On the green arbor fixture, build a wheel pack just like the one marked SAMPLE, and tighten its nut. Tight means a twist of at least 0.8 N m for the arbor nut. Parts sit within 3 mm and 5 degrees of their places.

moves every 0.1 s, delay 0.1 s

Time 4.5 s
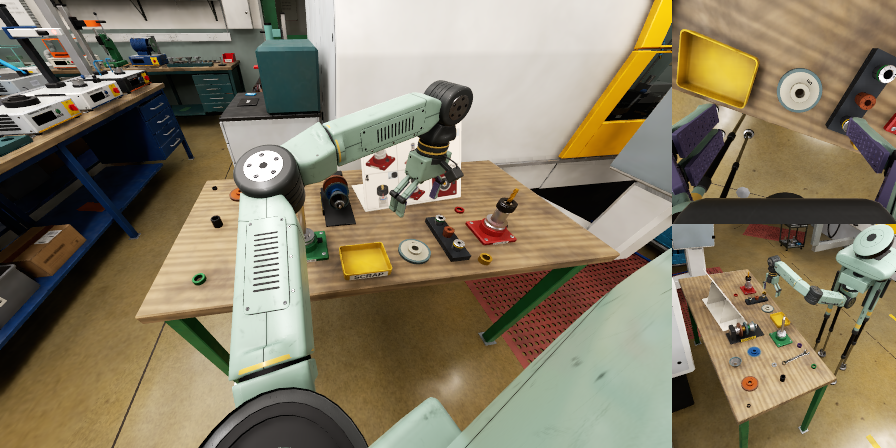C542 R551590369500600500587500550120e473548329 E470542

hold
R500496500
R499490500
R496477499
R491464498
R481456496500499500500
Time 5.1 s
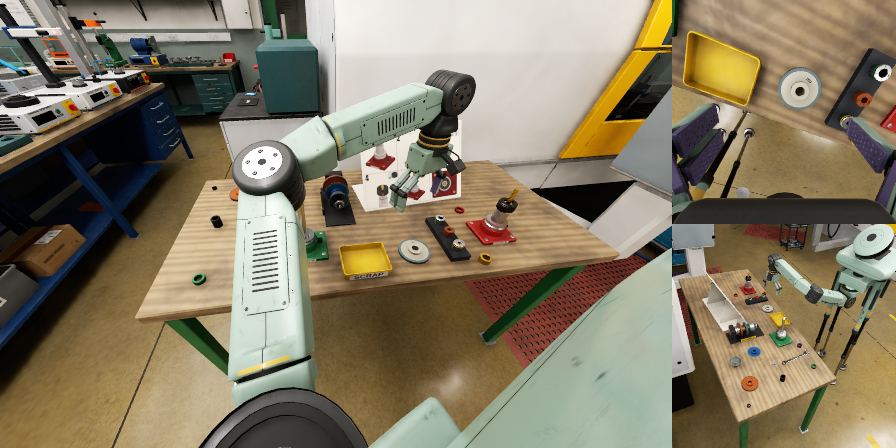C542 R550581369500600500587500550120e473544327 E470542

R470456493500498500500
R460461491
R453466490500498500500
R449473489
R447478489499498501500
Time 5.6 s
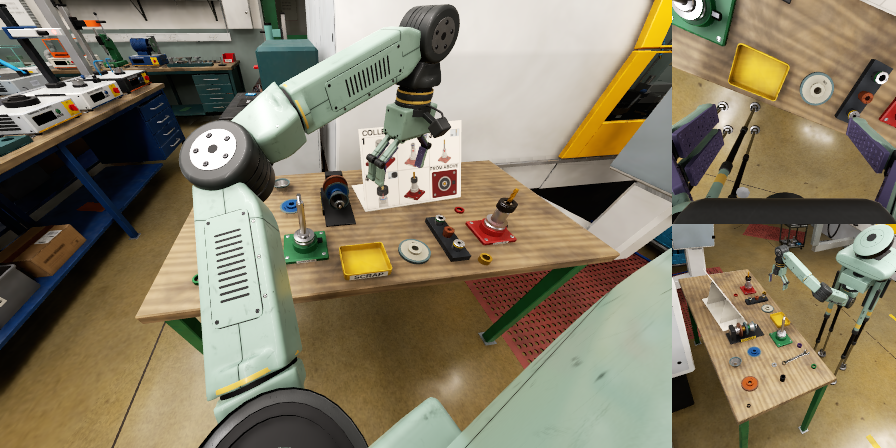C542 R526561364501600501585499552120e459536319 E470542

R446483488499498501500
R443486488499497501500
R441488488499497500500
R441490488499497500500e462500471
R442493487e464497467
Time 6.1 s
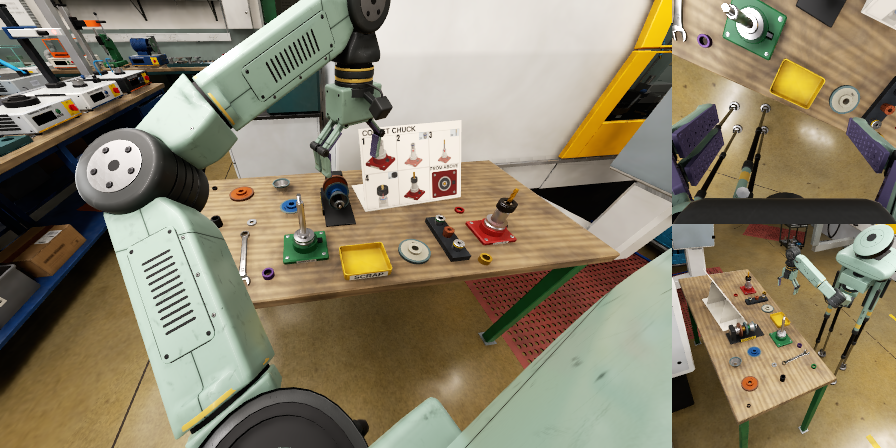C542 R500555358501600500583499556120e439535306 E470542

R442494487500498501500e467495464
R442495487500497501500e470495463
R441496488499497500500e473495462
R442496487499498500500e476496462
R442497487499498501500e480496463
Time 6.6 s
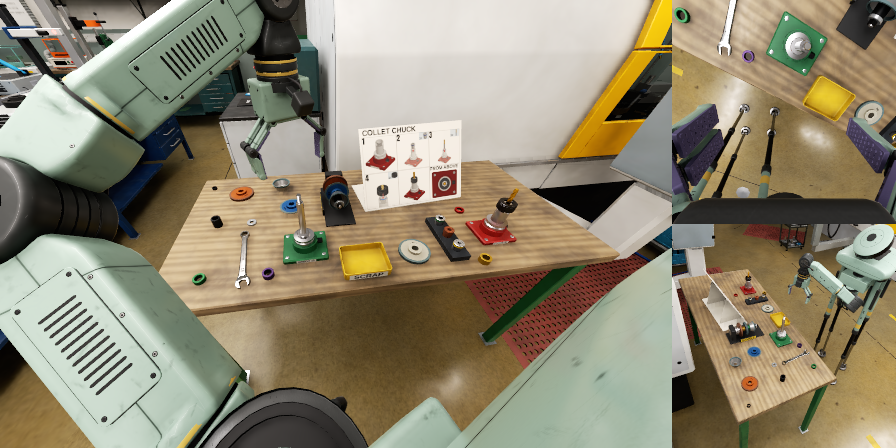C542 R470552352501600500580499559120e423533287 E470542

R443498488500497501500e483497465
R441499488500497501500e485497465
R442499488500497500500e488497467
R442499487e490498470
R450499489500498501500e493499476
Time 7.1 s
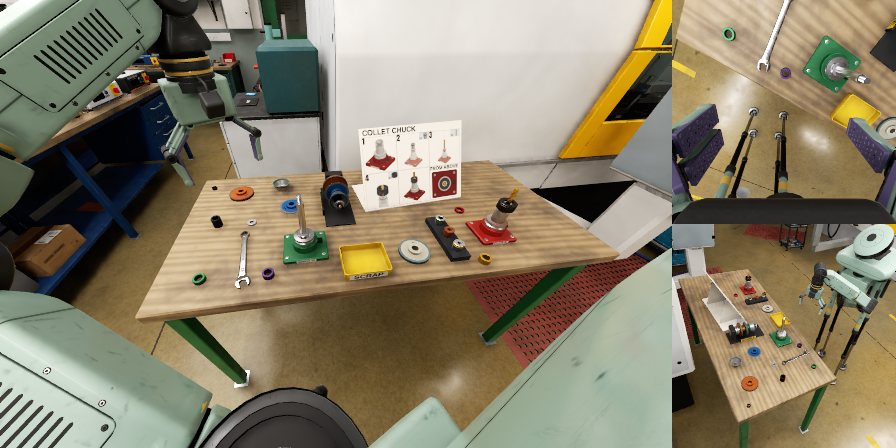C542 R441551346501600500578499563120e416532269 E470542

R461500492500498501500e496498483
R476500495
R490500498
hold
R500500500
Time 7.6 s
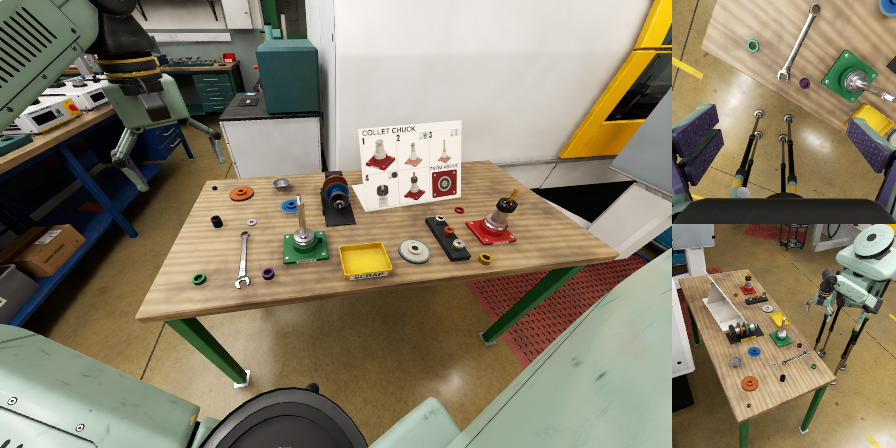C542 R429551343500600500577499564120e414532264 E470542

hold
E510500
E535498
E565497
E585496
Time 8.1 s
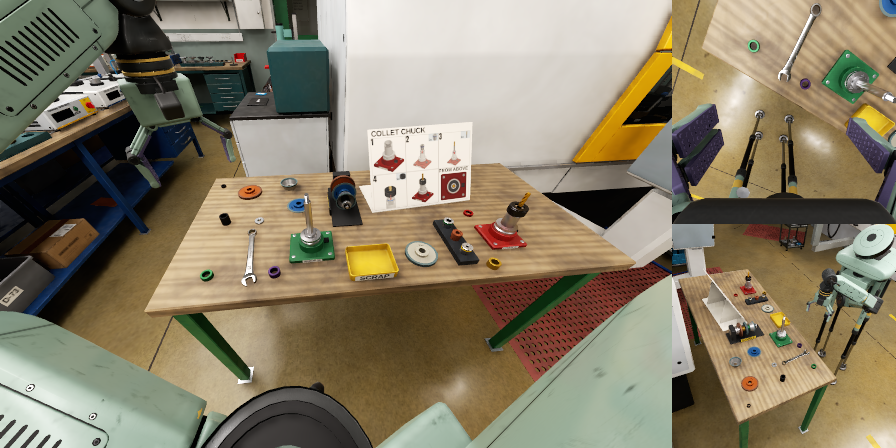C541 R441551350500600500583500556120e418532273 E476542

E583496
E559497
hold
hold
hold
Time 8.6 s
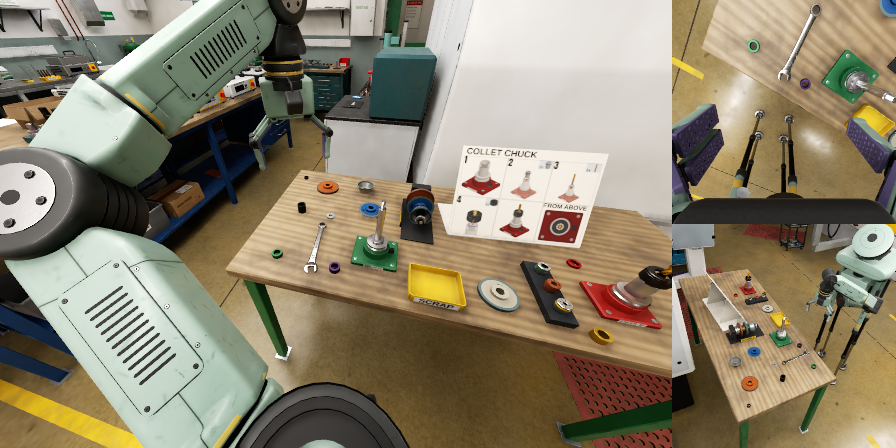C540 R479552361500600500596500529120e435533294 E493541

hold
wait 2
R497509505500499500500
R493519512
R489532519499498500500
R486539523500498500500
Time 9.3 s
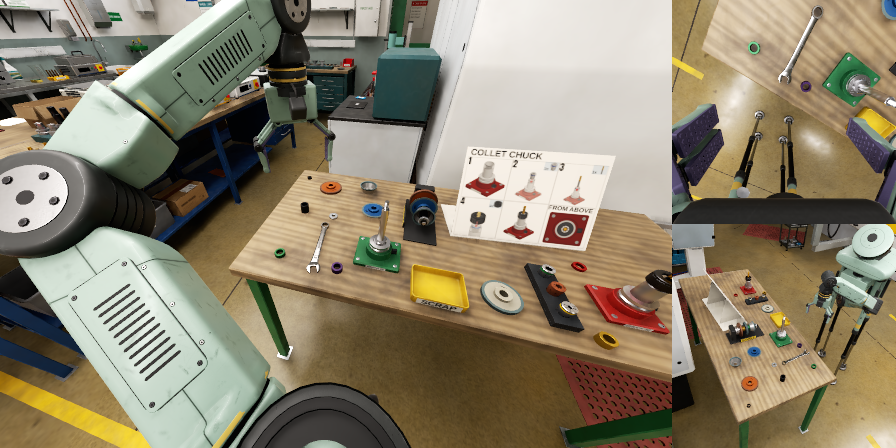C540 R478557364500600500596500530120e434536296 E493541

R485543524500498500500
R485545524500498500500
R485544524500498500500
R485543525501497500500
R484543525
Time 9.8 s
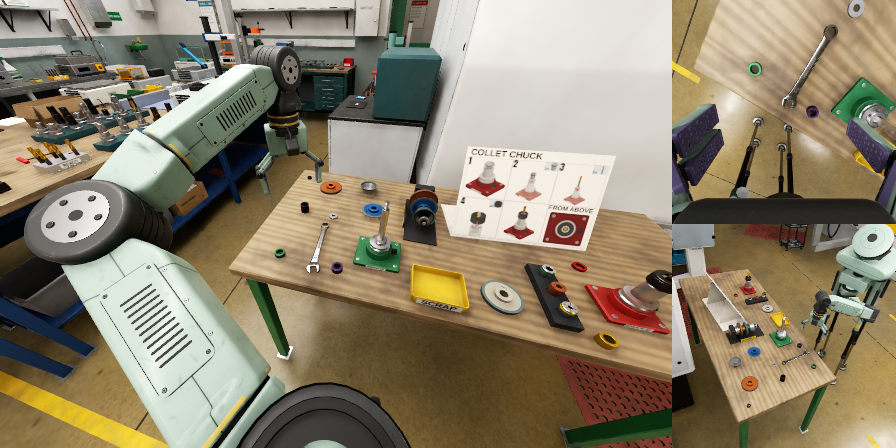C540 R469581378501600499594500534120e431548301 E493541

R484545525501498501500
R485543524501498501500
R486540523501497500500
R488533519
R491525514
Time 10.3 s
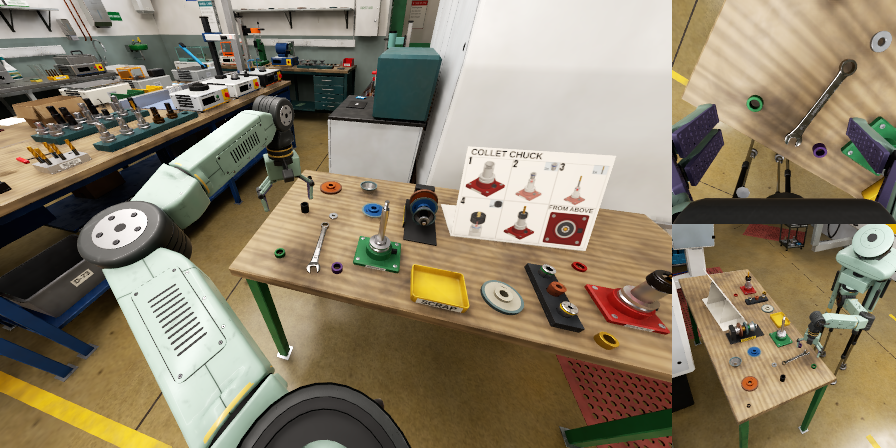C540 R462602389501600499593500537120e431559307 E493541

R495513507501499501500
hold
hold
R500499501500500500500
hold
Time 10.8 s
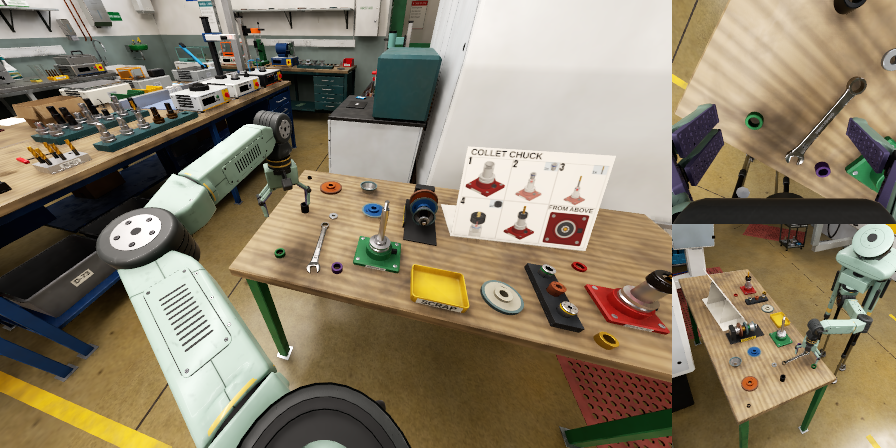C540 R461606391500600500592500538120e432561308 E493541

R501500500
hold
B507499498
B518498494
B532496489
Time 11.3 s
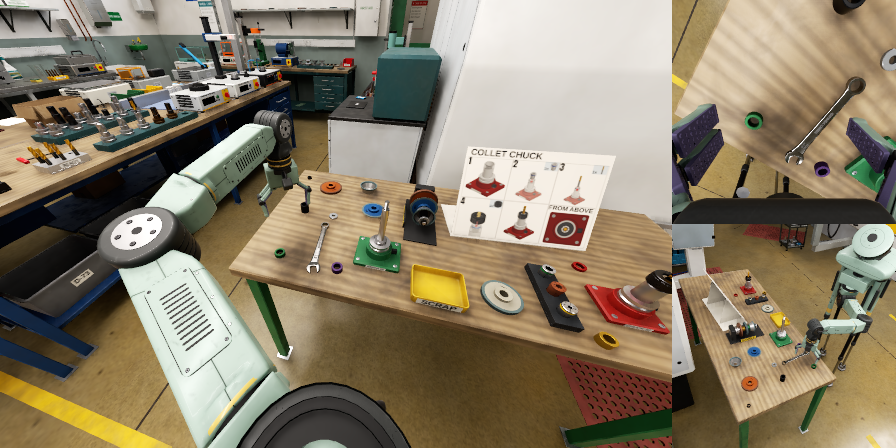C540 R461605392500600500592500538120e432561308 E493541

B544494484
B553493481
B560492478
B566491477
B567491476
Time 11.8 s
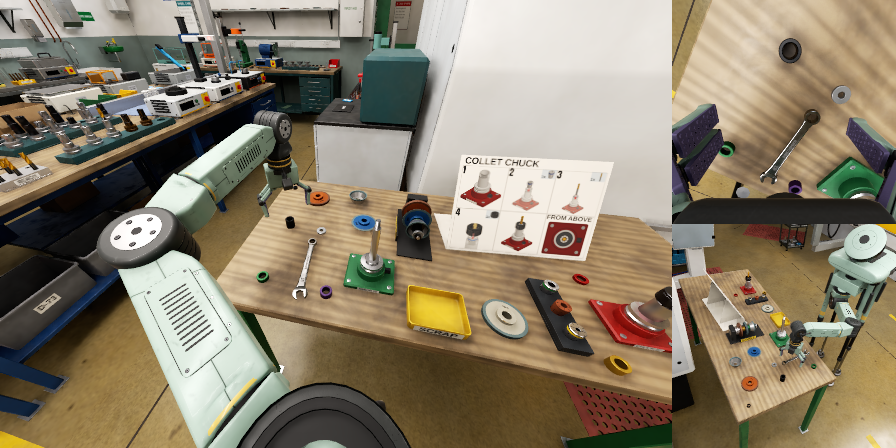C540 R461606391500600500592500538120e432561308 E493541

B566491477
B562491478
B555492480
B546494483
B535496487
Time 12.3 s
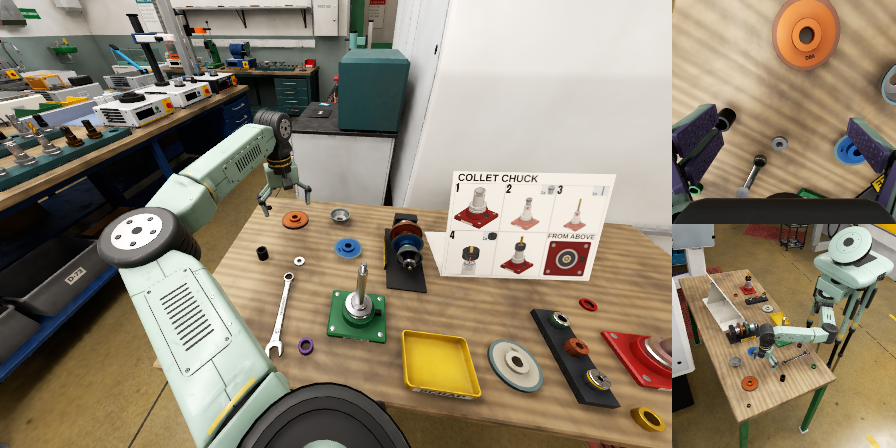C541 R461606391500600499592500538120e432560310 E493541

R499499499 B521498493
B509499497
hold
hold
hold
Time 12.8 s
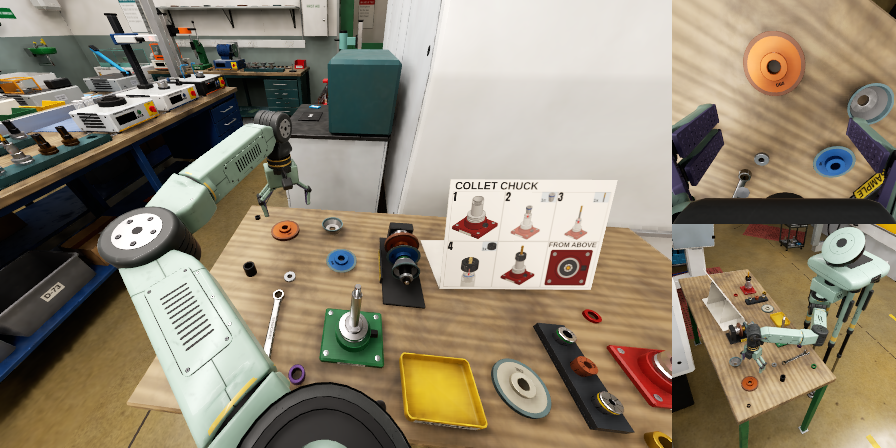C540 R461605391500600500592500538120e432561308 E493541

hold
hold
R499501501
R495509506
R489519512500499500500
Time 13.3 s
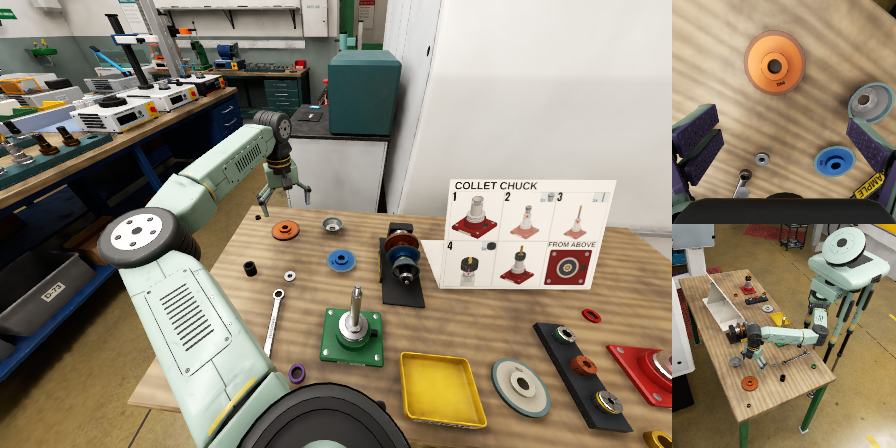C540 R460607392500600500592500538120e432561308 E493541

R484529518500498500500
R483535520500498500500
R488532514
R495525506501499500500
R498513501
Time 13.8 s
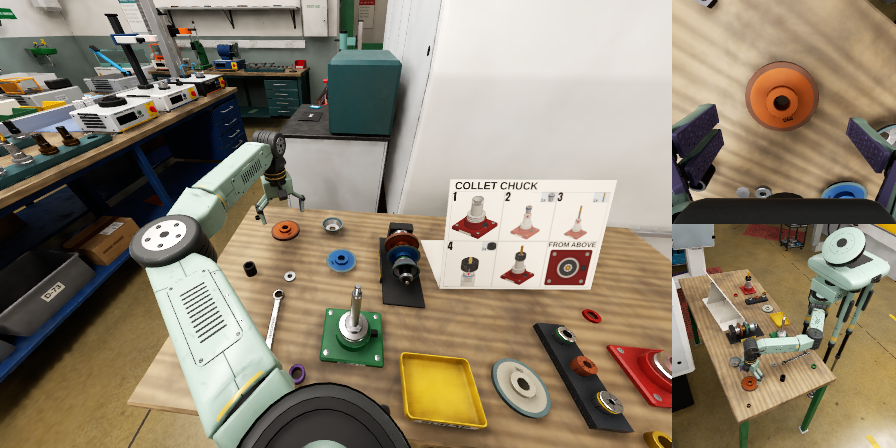C540 R454623400500600500591500541120e434569312 E493541

hold
hold
hold
R500507500500500500491
R499515499
R499523499
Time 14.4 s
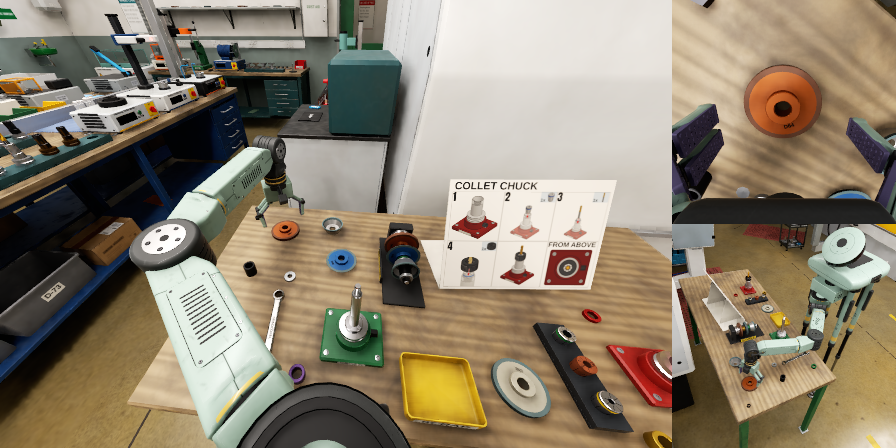C540 R454625400500600500591500541117e433571312 E493541

R499524499
R500520499
R500515499500500500484
R500508500
R500504500
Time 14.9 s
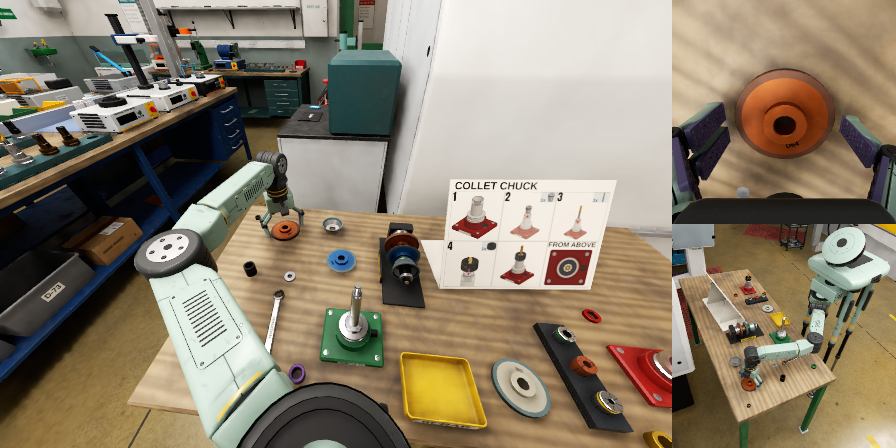C540 R453635399500600500591500541105e433575311 E493541

hold
R500501500
hold
R500500500500500501494
R500491500
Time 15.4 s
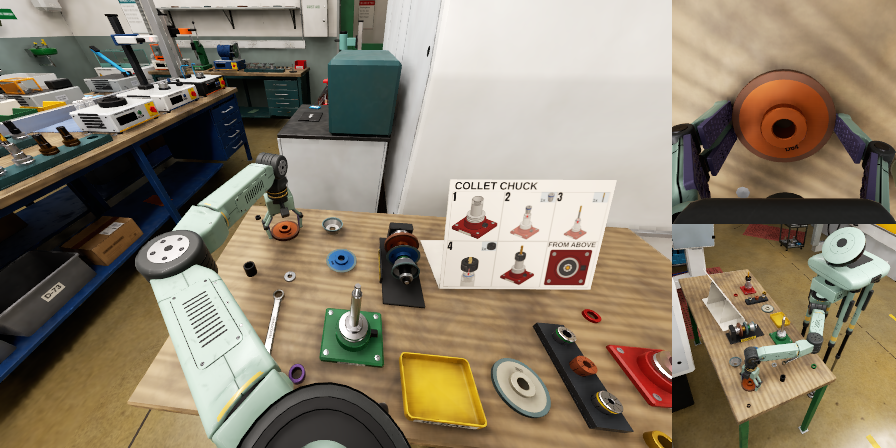C540 R453635399500600500591500541099e433575311 E493541

R500481499
R500468493500498500500
R498462484500495500500
R496457477500493500500
R496455471500492499500
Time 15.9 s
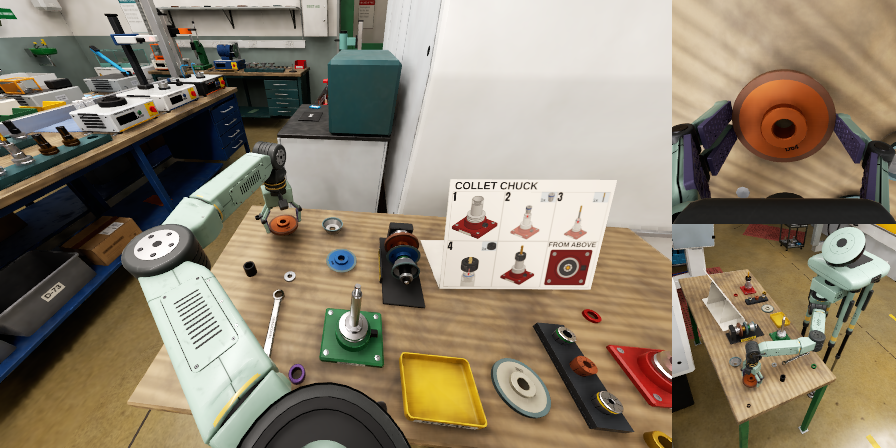C540 R453622395499600500589501545099e429567306 E493541

R495454468500491499500
R495455466499491499500
R495455466499491500500
R496456466499491500500
R495456466499491500500
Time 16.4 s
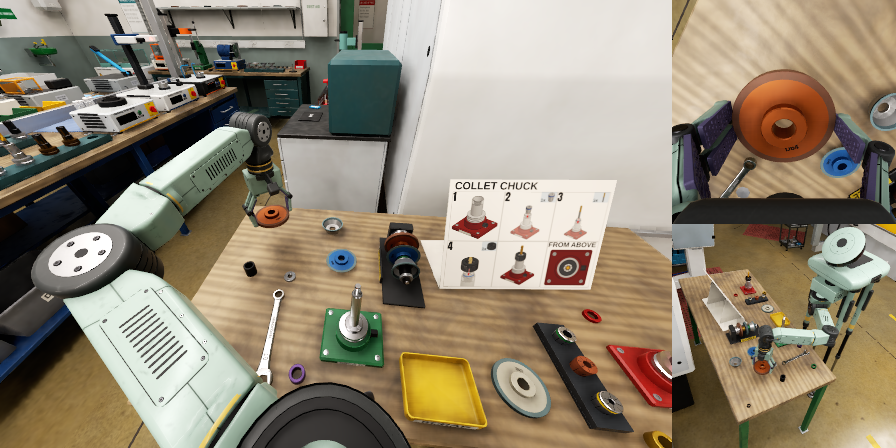C540 R450599378499600501581500558099e422555293 E493541

R495456465499491499500
R495457465499491499500
R495460466499491500500
R496467472499493500500
R497474479500495500500
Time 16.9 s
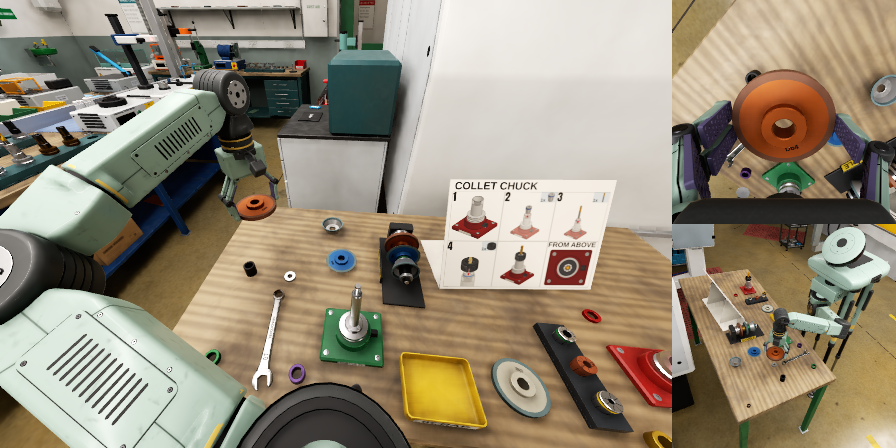C540 R448578361500600500571500570099e419545279 E493541

R499486490
R500495497
hold
hold
B499500499
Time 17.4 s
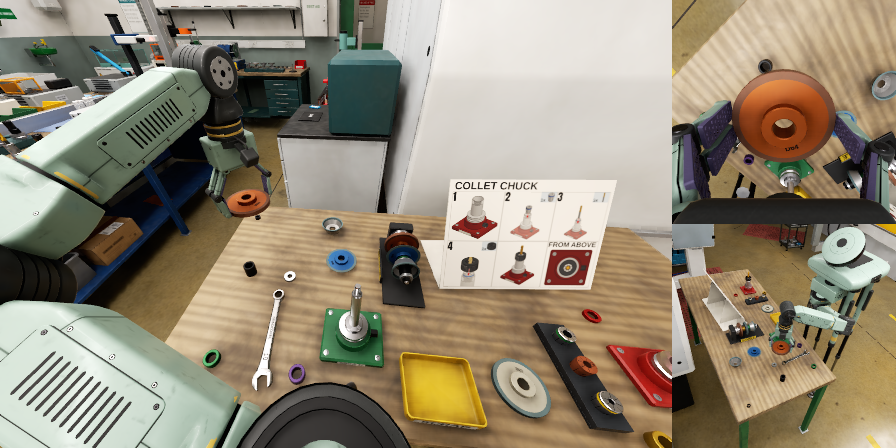C540 R448574357500600500569500572099e419544277 E493541

B492501493
B481503481
B467506466
B455508453
B446510442
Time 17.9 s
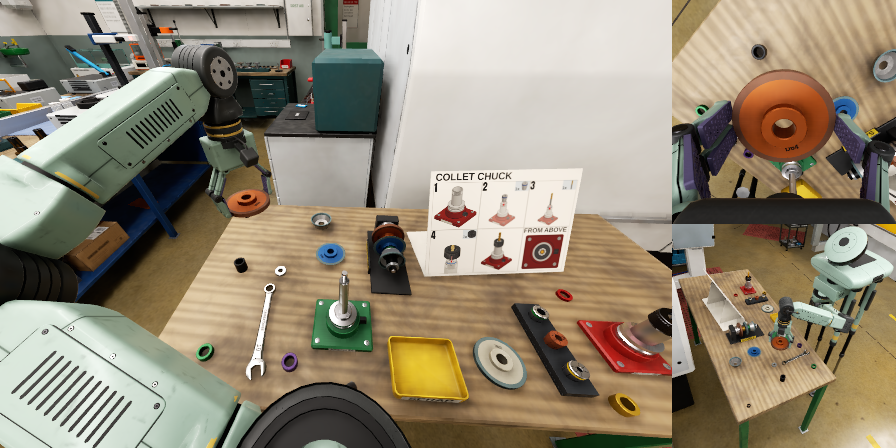C541 R448574357500600500569500572099e419544277 E493541

B440512436
B436513432
B436513433
B439512435
B446511442
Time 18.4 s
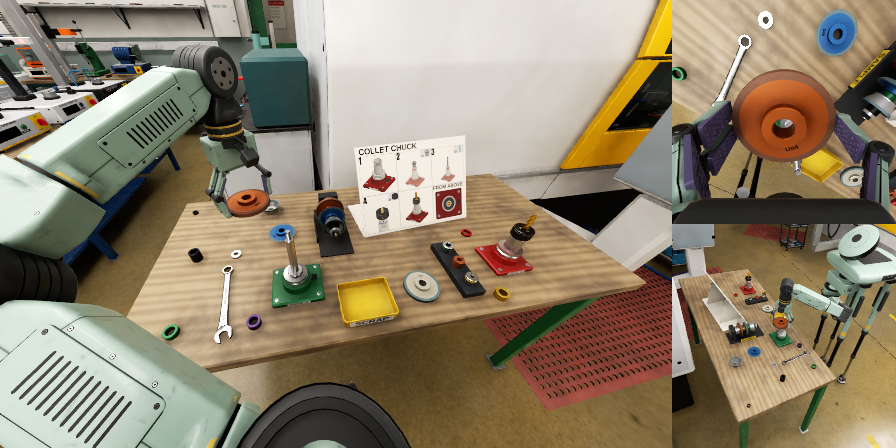C540 R448573357500600501569500572099e419544278 E493541

B454509450
B467506464
B479503477
hold
hold
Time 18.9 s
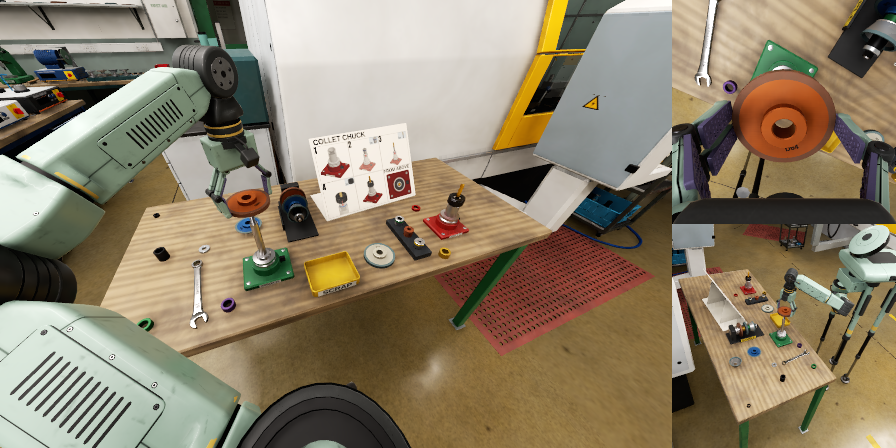C540 R448573357500600501569500572099e419544278 E493541

hold
hold
hold
hold
hold
